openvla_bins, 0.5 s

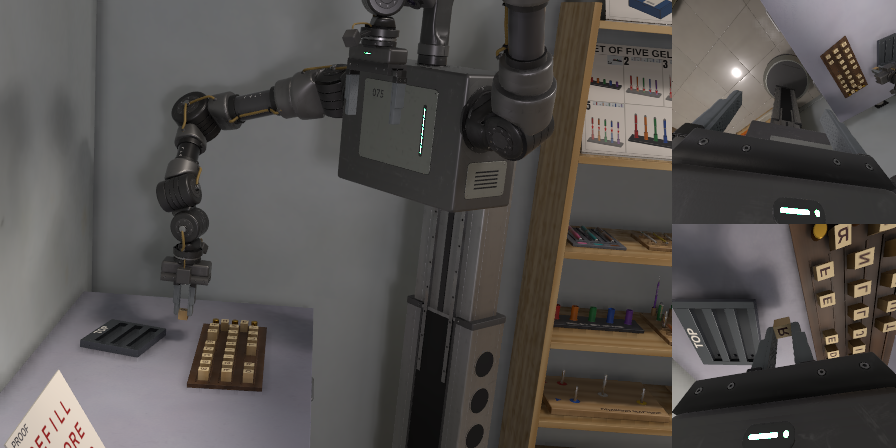R -361 202 2083, -11 96 24, 99 11 1, 21. L 66 -203 1608, -8 97 24, -63 -24 74, 110. Camera 1562, 8 -97 -24

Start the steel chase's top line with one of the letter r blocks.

46 119 141 127 152 151 0 128 128 128 128 128 128 255
